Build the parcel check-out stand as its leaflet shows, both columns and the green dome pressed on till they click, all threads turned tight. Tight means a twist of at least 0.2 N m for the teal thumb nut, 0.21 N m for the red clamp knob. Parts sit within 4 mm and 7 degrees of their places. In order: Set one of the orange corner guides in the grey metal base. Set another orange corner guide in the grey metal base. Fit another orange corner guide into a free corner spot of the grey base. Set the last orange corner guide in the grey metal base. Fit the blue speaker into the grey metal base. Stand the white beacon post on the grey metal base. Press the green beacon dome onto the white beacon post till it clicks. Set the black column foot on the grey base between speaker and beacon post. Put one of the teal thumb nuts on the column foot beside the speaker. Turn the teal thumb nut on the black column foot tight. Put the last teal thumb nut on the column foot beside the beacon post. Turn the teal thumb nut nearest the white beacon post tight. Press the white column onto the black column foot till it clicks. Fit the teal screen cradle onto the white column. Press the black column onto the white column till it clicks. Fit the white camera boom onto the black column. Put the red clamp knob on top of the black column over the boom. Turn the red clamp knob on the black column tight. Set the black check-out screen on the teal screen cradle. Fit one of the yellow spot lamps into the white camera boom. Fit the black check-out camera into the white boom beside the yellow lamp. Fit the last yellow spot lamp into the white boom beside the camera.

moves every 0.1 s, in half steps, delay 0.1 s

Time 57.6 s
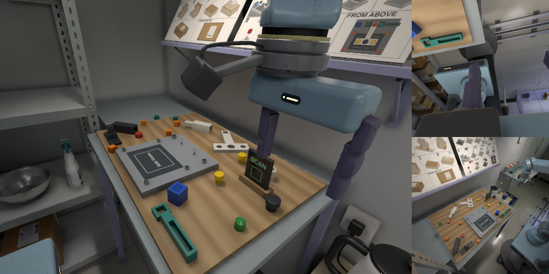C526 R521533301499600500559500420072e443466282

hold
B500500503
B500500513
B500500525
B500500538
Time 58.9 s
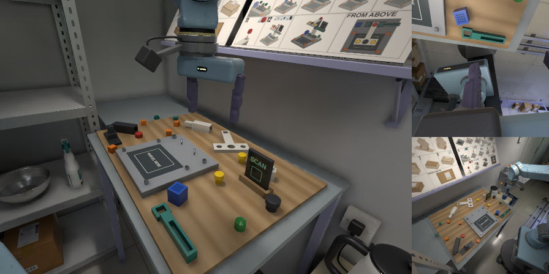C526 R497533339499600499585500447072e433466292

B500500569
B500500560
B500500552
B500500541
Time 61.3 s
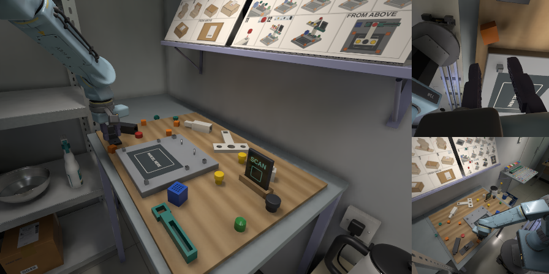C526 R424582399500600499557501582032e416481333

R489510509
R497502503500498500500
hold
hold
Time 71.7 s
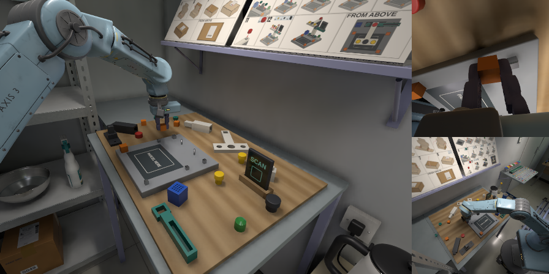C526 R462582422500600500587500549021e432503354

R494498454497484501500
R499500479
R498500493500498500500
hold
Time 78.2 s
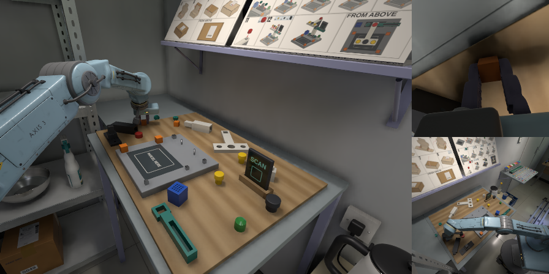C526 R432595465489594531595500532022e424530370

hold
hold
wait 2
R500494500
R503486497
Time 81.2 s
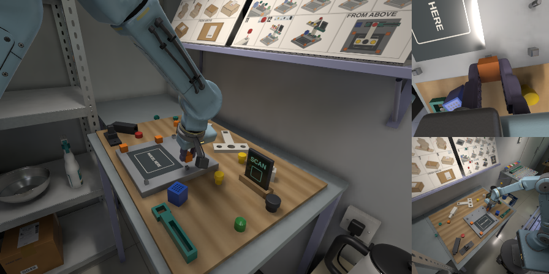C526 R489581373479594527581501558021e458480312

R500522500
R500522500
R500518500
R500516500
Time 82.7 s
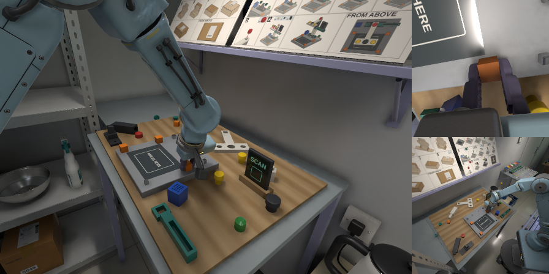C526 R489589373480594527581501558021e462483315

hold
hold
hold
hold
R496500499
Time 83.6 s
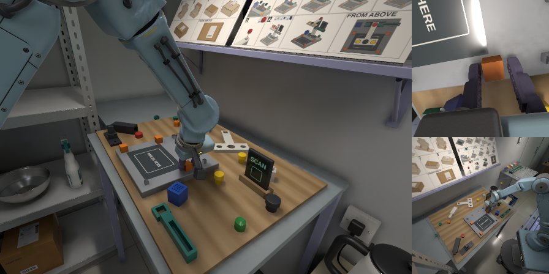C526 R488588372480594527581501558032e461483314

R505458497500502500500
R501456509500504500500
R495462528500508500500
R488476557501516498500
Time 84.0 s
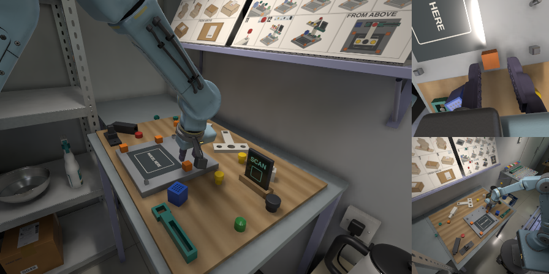C526 R488580373480594528583501556032e457480312

R481490582503522499500
R476502606503528499500e475520563
R473510613503532499500e471528575
R468512622504532499500e468534578
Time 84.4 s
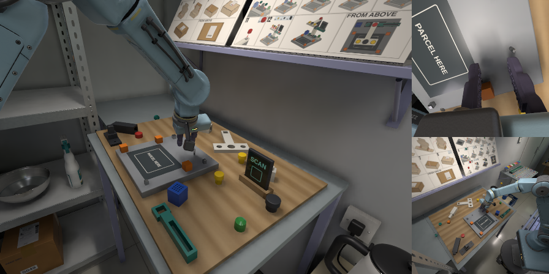C526 R485578389486594531590500543032e453482320

R471512621504532499500
R471512621506532500500
R471512621506532500500
R473512622506532500500
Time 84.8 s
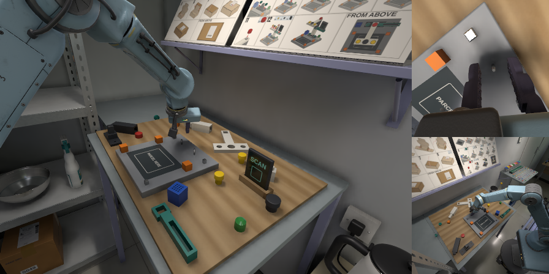C526 R478581418495593537598498517032e446490337

R471512619508532501500
R471512619508532501500
R471512619508530501500
R475510610508528501500
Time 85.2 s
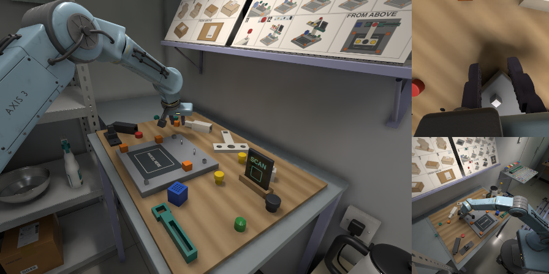C526 R472584444504591541600498494032e437504353

R480508594508524501500
R485506565506518500500
R492504537504510501500
R496500518504504501500
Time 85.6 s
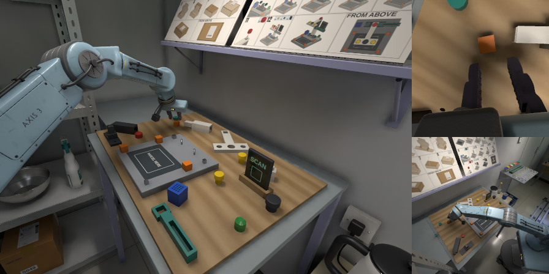C526 R468585461510589544598499479032e431520365

R502502507
hold
hold
hold
R504518508
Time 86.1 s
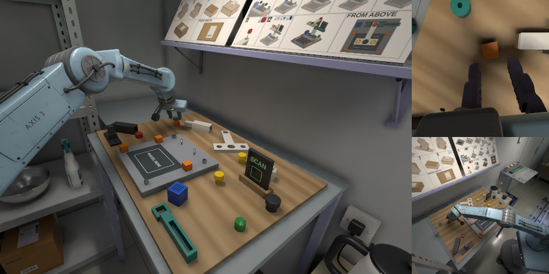C526 R468586463510589545597500478032e431523366

R507536517
R506542519
R504532514
R505520510
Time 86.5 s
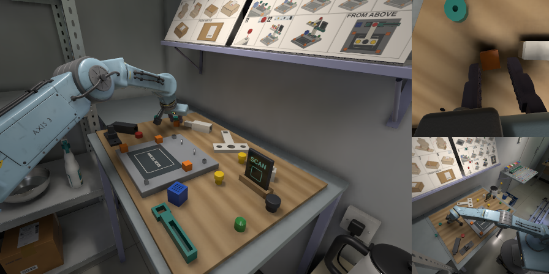C526 R469591466510589545597500478032e433529369

R506514506
hold
R502500501
R500500500500500500469
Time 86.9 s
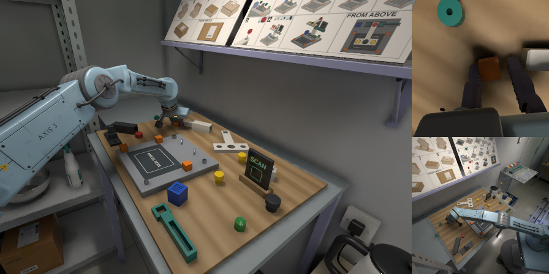C526 R470595467510589545597500478032e434533370

hold
R500500500
hold
hold
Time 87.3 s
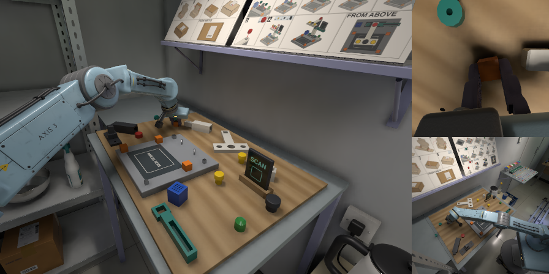C526 R470595467510589545597500478022e434533370

hold
hold
hold
R500492500
R501484496
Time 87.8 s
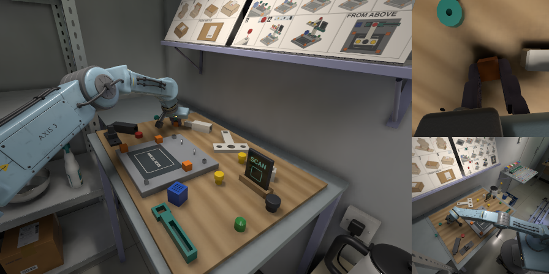C526 R470595467510589545597500478021e435533370

R501474479500496500500
R499468460498492499500
R496464436498486499500
R496466417497482501500
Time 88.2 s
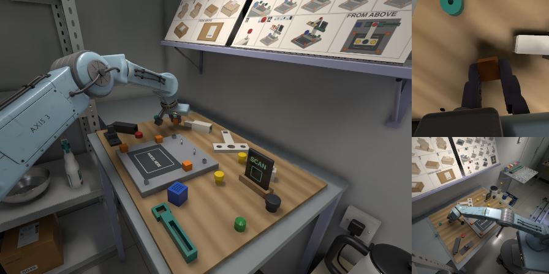C526 R470589461509589545598500482021e434525367

R495470399496478501500e507396435
R494472391496474501500e512400426
R492476384496474501500
R494480376497472501500
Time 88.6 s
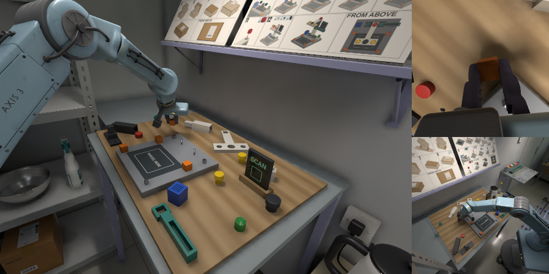C526 R469583443502589545600500496021e435502353

R493484374497472501500
R493488374497472501500
R493492374498472499500
R496492372500472500500
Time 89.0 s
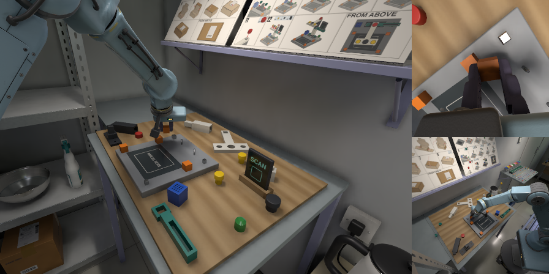C526 R467579412492590543598500519021e442486333

R496494372499472502500
R496500372499472502500
R494506376501472503500
R496510372501472503500
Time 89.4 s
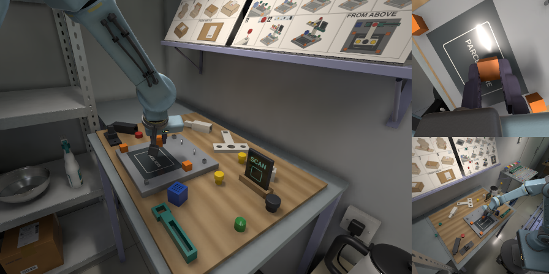C526 R465578385483590541592500539021e447476314

R496512379501474503500e502480435
R495512393501478503500
R496510421501482503500
R500506449501488503500
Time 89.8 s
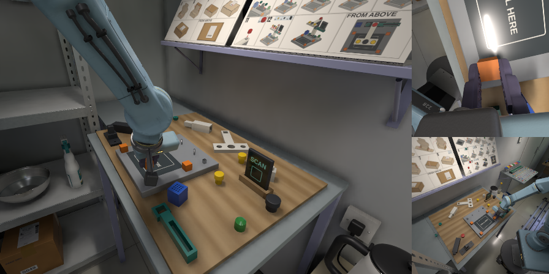C526 R463580360475589539584500554021e447471299

R502504473
R501500490500498500500
hold
hold
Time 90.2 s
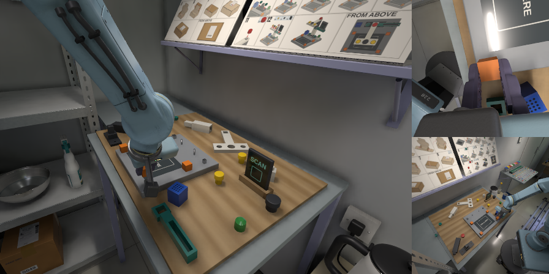C526 R463581355472588538581501558021e448471296

R500502500
R500512500
R500520500
R500522500
R500518500
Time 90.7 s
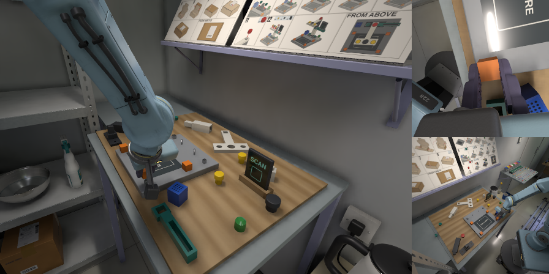C526 R463582355472588538581501558021e450471296

R500518500
R502516501
R500516500
R500518500
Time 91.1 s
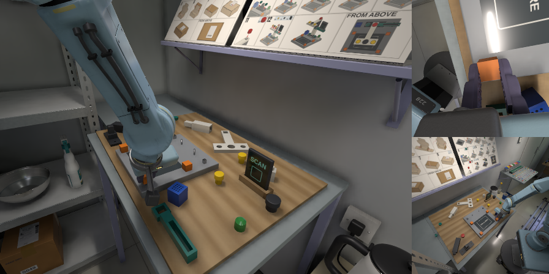C526 R463587355472588538582501558021e453473298

R500512500
hold
hold
R500500500
hold
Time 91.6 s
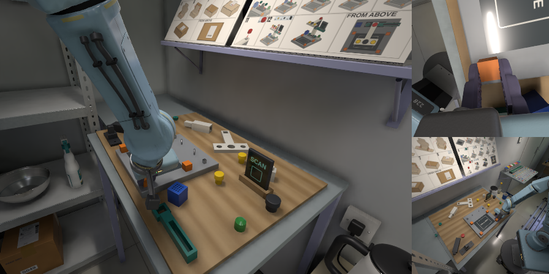C526 R463589355472588538582501558021e455474298

hold
hold
R500500500500500500510
hold
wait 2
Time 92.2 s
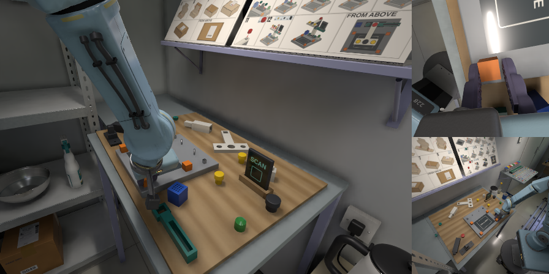C526 R463589355472588538582501558031e455474298

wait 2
R496500499
R495500496
R496494494
R499488496
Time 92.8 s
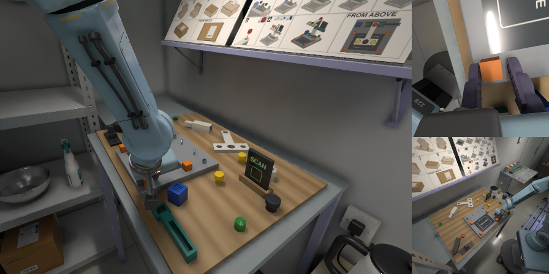C526 R463589355472588538582501558031e455474298

R504474495
R507462492
R513458487497498497500
R521462486492494491514
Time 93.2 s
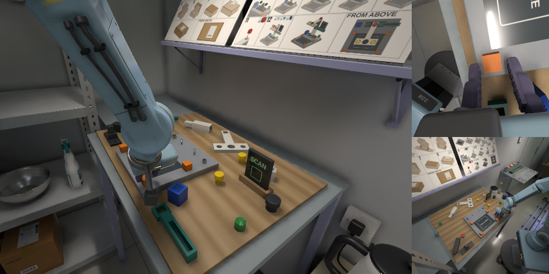C526 R463585354472588538582501558031e450471296

R533472483489486484500
R543486478482478477500
R552500475475472473500
R559506475470468469500
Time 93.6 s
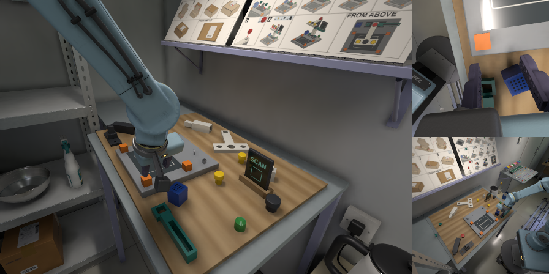C526 R470577349479594528575497566045e444469294

R556508476471470472500
R546508481476474477500
R533506488482482484500
R521504492489488490500
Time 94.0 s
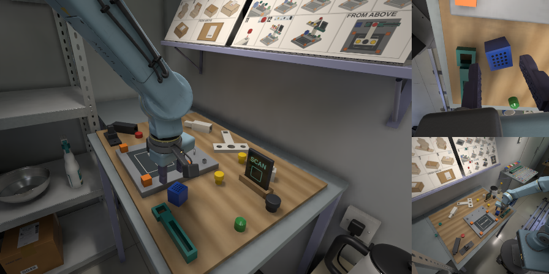C526 R481579344495600505559499581045e444470299

hold
R503500499498498499500
hold
R500500500
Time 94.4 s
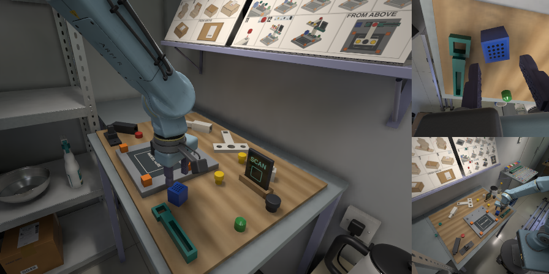C526 R484579343499600500554501584045e445471301

R500504500
R501526503
R503550505
R501556503
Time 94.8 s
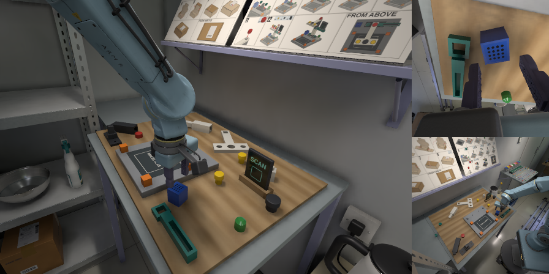C526 R484580343499600500554501584045e446472302

R500546500
R501532503
R503520505
hold
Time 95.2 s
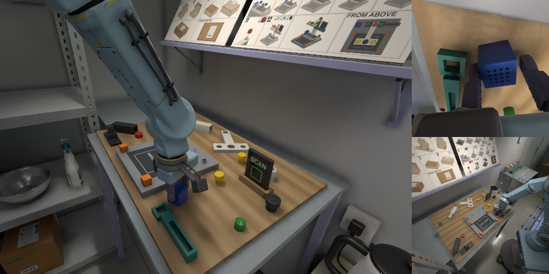C526 R485592344499600499554501584045e452475307

R500502500
R500500500500500500460
R500500500500500500460
R500500500500500500460
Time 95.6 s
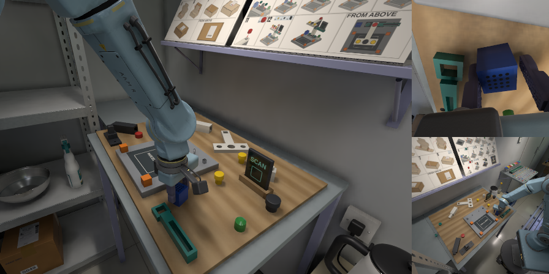C526 R485593344499600500554501584045e453476308

R500500500500500500462
hold
hold
hold
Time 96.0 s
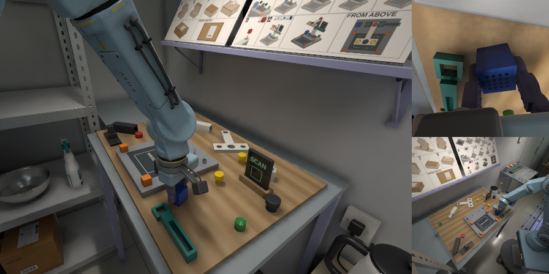C526 R485593344499600500554501584035e453476308

hold
R500494500
R499484504
R498466514500492500500
R497450528500482500500
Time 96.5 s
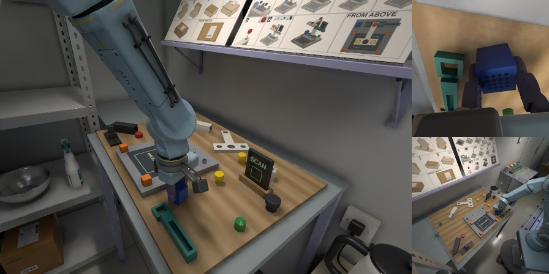C526 R485591345499600500554501584035e452475307

R496436551500472500500
R493432572500462500500
R491442592500456500500
R489458604500452500500
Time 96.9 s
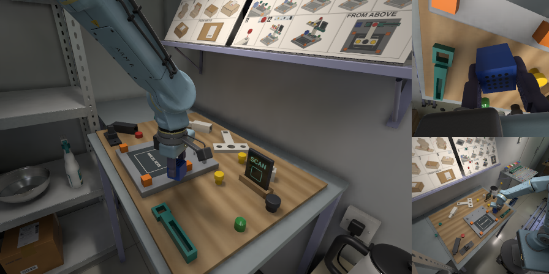C526 R484578355499600499536501593035e448473306

R488480614500450500500
R487492622500448500500
R487500624500450500500
R487502624502450501500
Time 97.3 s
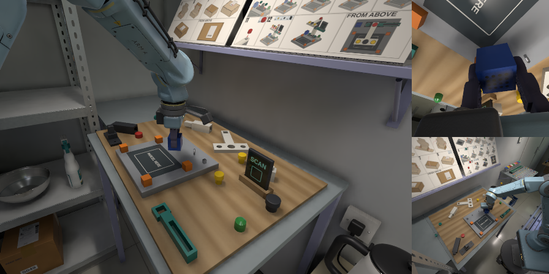C526 R482573379499600499499501600035e451479317

R486510620502450501500
R489518616500450500500
R489528604500454500500
R490532587503462499500
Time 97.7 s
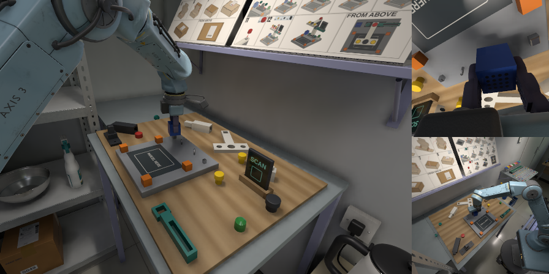C526 R479575406499600499462501592035e457493334

R495524559503474499500
R497516535500484500500
R499508515500492500500
hold
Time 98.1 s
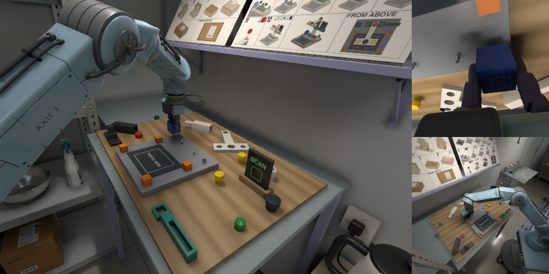C526 R478580420500600499443501582035e458504345

R500498500
hold
R500502500
R500508500
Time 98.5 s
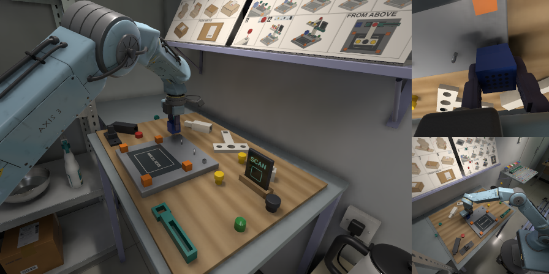C526 R478580420500600499442501581035e458505345

R499514502
R499516502
R500514500
R500514500
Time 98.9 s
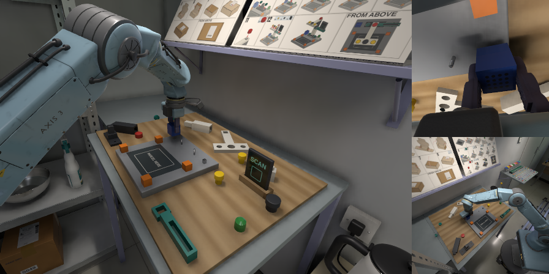C526 R477583421500600499442501581035e458506346

R500516500
R500520500
R500520500
R500514500
